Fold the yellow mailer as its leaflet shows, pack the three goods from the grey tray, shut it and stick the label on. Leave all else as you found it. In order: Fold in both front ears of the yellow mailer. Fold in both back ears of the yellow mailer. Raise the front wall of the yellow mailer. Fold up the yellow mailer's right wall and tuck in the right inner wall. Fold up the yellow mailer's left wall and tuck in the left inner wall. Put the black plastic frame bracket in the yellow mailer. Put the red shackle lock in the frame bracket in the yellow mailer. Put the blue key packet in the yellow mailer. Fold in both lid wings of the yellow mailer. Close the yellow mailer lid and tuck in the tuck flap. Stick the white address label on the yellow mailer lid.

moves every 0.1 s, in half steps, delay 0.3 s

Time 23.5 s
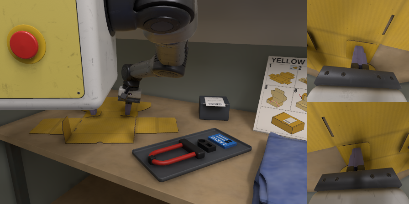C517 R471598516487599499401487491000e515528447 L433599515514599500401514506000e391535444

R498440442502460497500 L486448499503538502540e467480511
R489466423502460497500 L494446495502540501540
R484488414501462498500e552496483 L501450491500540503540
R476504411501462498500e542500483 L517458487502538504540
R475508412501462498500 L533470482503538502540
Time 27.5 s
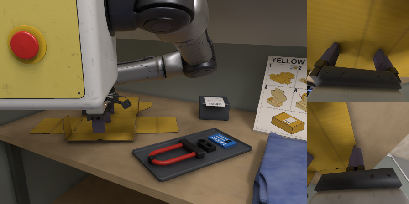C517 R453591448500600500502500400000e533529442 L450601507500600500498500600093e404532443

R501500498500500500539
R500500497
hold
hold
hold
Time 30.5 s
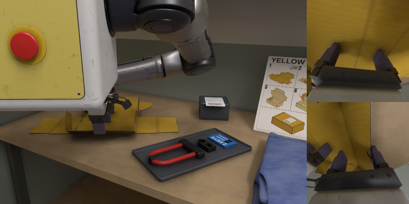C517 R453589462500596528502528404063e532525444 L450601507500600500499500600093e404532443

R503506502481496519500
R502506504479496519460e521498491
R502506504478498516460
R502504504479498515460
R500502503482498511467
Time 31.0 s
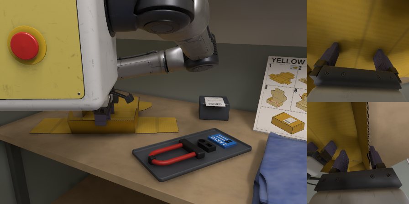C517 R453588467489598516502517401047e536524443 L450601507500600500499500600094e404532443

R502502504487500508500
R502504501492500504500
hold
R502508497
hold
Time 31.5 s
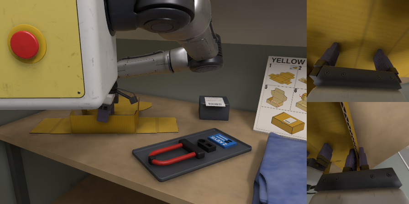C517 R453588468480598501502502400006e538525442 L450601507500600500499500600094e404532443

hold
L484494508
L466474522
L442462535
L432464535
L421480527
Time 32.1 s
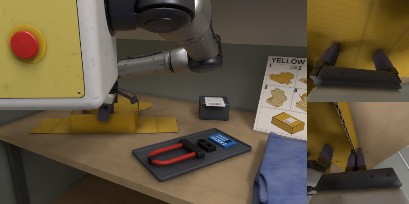C517 R453588468479598501501501400003e538525442 L448601508500600500499500600094e404532443

L418492517
L423502511
L436506506e447500501
L465506494
L487502483
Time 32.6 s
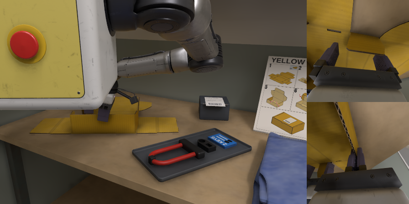C517 R453588468479598501501501400003e538525442 L427594515500600500498500600094e387530446

L501496478
L501488481
R501510498 L500478480497500500500
L501470476494500501500
L501468468491500499500
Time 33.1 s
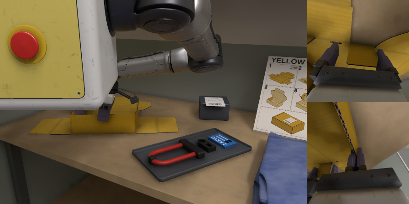C517 R453588468479598500503501400003e538525442 L423594513500600501498499600094e380531446

L503468462488500499500
L501472454490498500500
L505478449492500501500
L501488444492500501500
L502494442
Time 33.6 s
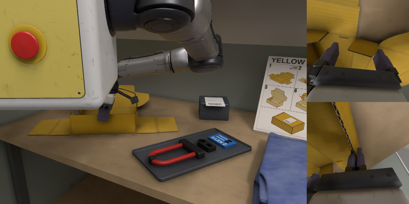C517 R453588468479598499504500400003e538525442 L423585507500600497498503600094e373530445

L500504443498498499500
L501512444503500500482
L502522447503500500500
L503528452503500500470
L504530461
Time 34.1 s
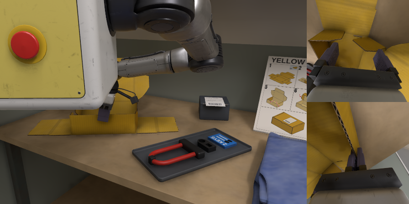C517 R453588468479598499504500400003e538525442 L423581496500600498498502600094e364531442

L504532471
L502530484
L500528493
hold
hold
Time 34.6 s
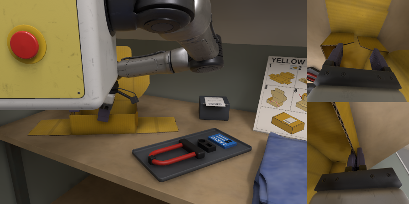C517 R453588468479598499504500400003e538525442 L424583487500600503498497600068e358535438

R500510500500506500515
hold
hold
hold
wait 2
R503498500500502500510
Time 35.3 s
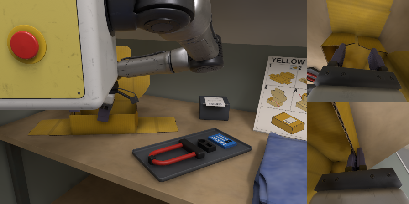C517 R453589468479598499503500400008e538525442 L425584487500600502498498600063e358535438

R504484498
R506462495
R524450495500510497500
R544450497498524496500
R562460503495534496500
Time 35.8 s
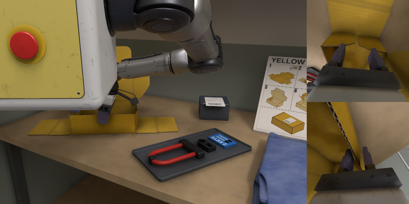C517 R453589468479598500501500400028e538525442 L425584487500600502498498600063e358535438

R570474509495536496500e553478479
R576488511495536496500e552480476
R578492512496536495500
R579496513496538495500
R578500515495538496472
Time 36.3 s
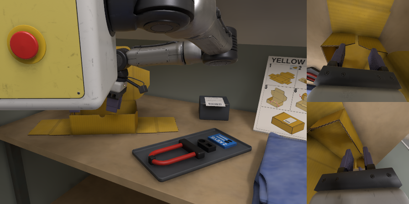C517 R465578468482598502480498402028e549519439 L425584487500600502498498600063e358535438

R577504517495538496500
R579506518496536495500
R577510519496536495500
R576514521495538496500
R572518523495538496500
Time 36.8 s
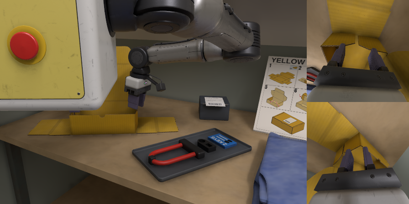C517 R485577473486599504449496414028e561516431 L425584487500600502498498600063e358535438

R571522525496536495500e516496485
R570526526496536495500e515494486
R569528528496538495500
R566532528496538495500
R563536529498536496500
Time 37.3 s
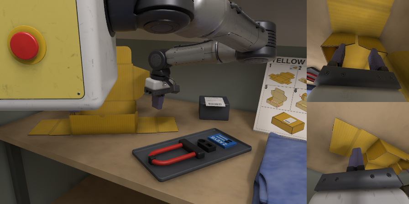C517 R504581479491600504423496436000e568515425 L425584487500600502498498600063e358535438

R558544525498536496500
R552552523496538495500
R537554517496538495500
R522554511496536495500
R511544505498530496500
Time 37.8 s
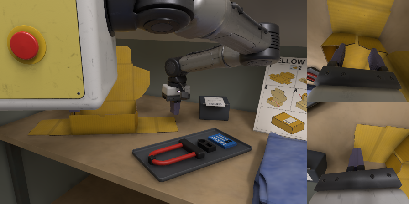C517 R521590486496600503406497466000e569518423 L425584487500600502498498600063e358535438

R505532504498520499500
R502518501500510500500
hold
hold
R487502498
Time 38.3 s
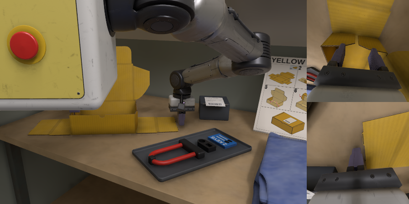C517 R526602490500600500400500494000e565524425 L425584487500600502498498600063e358535438

R475502497500500500500
R477500498
R490498497500500500500
R494490498
R494480498
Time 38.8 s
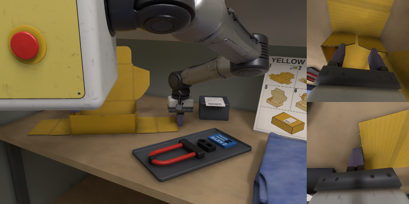C517 R524602490500600500400500496000e564524425 L425584487500600502498498600063e358535438

R490472500500500503500e506480505
R486466499500500507500e509480501
R480464500500500517500
R476464499499500524500
R470468498499498532500
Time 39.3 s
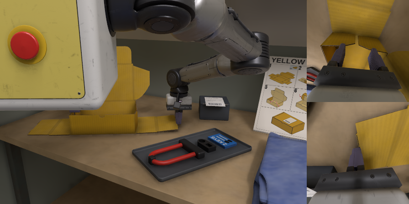C517 R523598489500600500400500496000e565521426 L425584487500600502498498600063e358535438

R465474497500498534540
R464490498500500534540
R460504498499500532540
R458510497500500530540
R464504496500500527540
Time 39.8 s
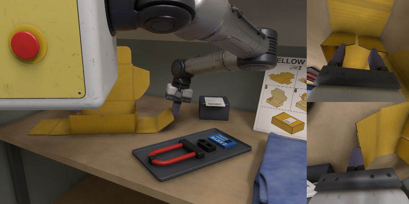C517 R519590489480598499402480496000e569520423 L425584487500600502498498600063e358535438

R468492496500500517540
R468482496500500507540
R475486497500498500538
hold
R498500499500500500500
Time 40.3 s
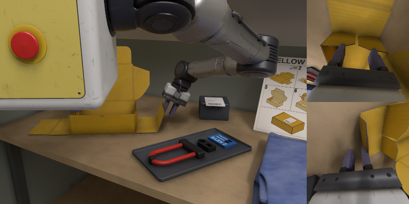C517 R510589489458591499410458496030e568524421 L425584487500600501498499600063e358535438

hold
hold
hold
R475486497
R452472495
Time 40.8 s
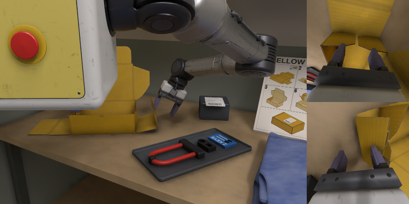C517 R508588489458591498409458496064e568524422 L425584487500600501498499600063e358535438

R436470496e485490521
R436480496e481492523
R431488496
R426498496
R424510496
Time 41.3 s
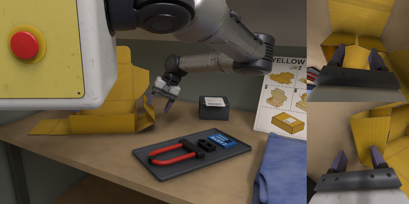C517 R500584488458591499409458496064e566523424 L425584487500600501498499600063e358535438

R429520495500500497496
R446526495499500484500
R464528496500500470490
R481530499500500463500
R491532499501500461476
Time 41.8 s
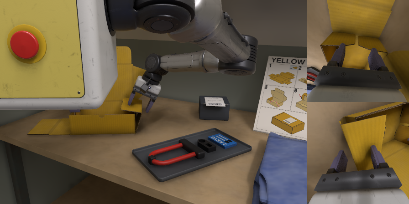C517 R482584488458591498409458496064e557525431 L425584487500600501498499600063e358535438

R498534499503500462500e456492530
R501534498502500467460e458494527
R500532497501500476490
R495530496499500487490
R500524493499500494490
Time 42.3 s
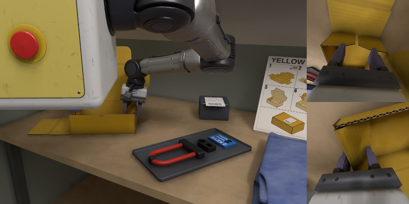C517 R478592488491600500400491496034e543524440 L425584487500600501498499600063e358535438

R502520494499500502491
R505514494499500502491
R512502497500500500478
R510500497500500500500
R507500498
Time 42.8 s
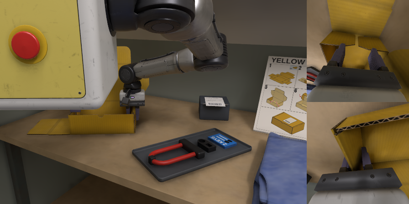C517 R479596488500600500400500496020e541525441 L424584488500600501498499600063e359535438

hold
hold
R505500496500500500509
hold
hold
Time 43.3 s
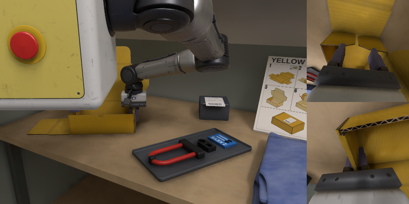C517 R480596488500600500400500496010e542525440 L424584488500600501498499600063e358535438

hold
hold
hold
hold
R507502498500500490500
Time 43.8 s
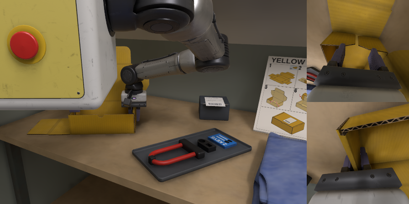C517 R480596488500600500400500496019e543525440 L424584488500600501498499600063e358535438

R514504498501500476500
R514506498500500473500
R516510499501500478500
R515516496501500486500
R515524496
